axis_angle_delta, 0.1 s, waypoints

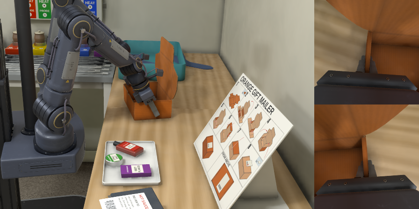R 452 -119 28, 46 1 -89, 2 -100 0, 9. L 448 101 26, 47 1 -88, 2 -100 0, 9. Base. Camera 83 -1623 677, 22 90 -37, 97 -23 3

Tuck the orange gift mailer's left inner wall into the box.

right position: 0.1 0.0 0.1; rotation: -0.10 -0.86 0.51 0.5; gripper: 0.0
left position: 0.0 0.0 -1.7; rotation: 0.02 0.67 -0.75 0.1; gripper: 0.8
base: 0.0 0.1 0.0
